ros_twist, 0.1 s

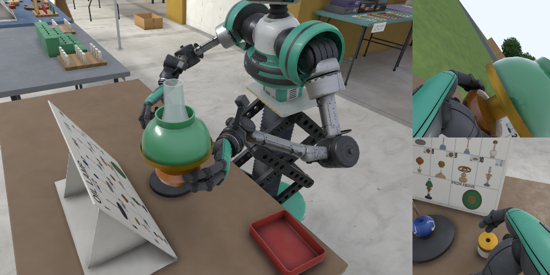R 507 74 111, -8 52 -85, 99 15 -1, 81, tips 15 -1 124, 23 95 125, 6 95 125, -10 41 66, -21 40 60. L 564 456 243, 100 0 5, 0 -100 4, 80, tips 13 3 125, 23 -91 126, 5 -93 125, -8 -30 77, -22 -42 51. Base. Camera 711 898 618, -34 -76 -55, -92 38 5

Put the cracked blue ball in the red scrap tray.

right_twist: {linear: {x: 0.033, y: 0.254, z: -0.007}, angular: {x: -0.13, y: 0.01, z: -0.09}}
right_gripper: {position: 0.081}
right_thumb: {thumb_x: 0.000, thumb_y: 0.000, thumb_z: 0.000}
right_index: {index_x: 0.000, index_y: 0.000, index_z: 0.000}
right_middle: {middle_x: 0.000, middle_y: 0.000, middle_z: 0.000}
right_ring: {ring_x: 0.000, ring_y: 0.000, ring_z: 0.000}
right_little: {little_x: 0.000, little_y: 0.000, little_z: 0.000}
left_twist: {linear: {x: 0.000, y: 0.000, z: 0.000}, angular: {x: 0.00, y: 0.00, z: 0.00}}
left_gripper: {position: 0.065}
left_thumb: {thumb_x: 0.000, thumb_y: 0.000, thumb_z: 0.000}
left_index: {index_x: 0.000, index_y: 0.000, index_z: 0.000}
left_middle: {middle_x: 0.000, middle_y: 0.000, middle_z: 0.000}
left_ring: {ring_x: 0.000, ring_y: 0.000, ring_z: 0.000}
left_little: {little_x: 0.000, little_y: 0.000, little_z: 0.000}
cmd_vel: {linear: {x: 0.000, y: 0.000}, angular: {z: 0.00}}
